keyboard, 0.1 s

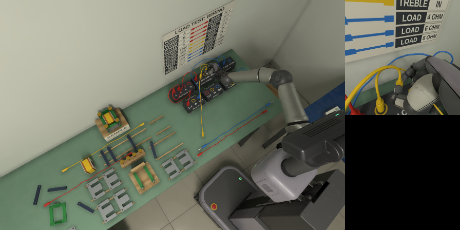R 213 1227 827, -66 72 23, 32 -1 95, 1, tips 15 28 90, 16 46 92, 5 38 52, -8 36 47. Base. Camera 1329, 1 92 40, 100 -1 0

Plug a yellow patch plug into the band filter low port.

> x1
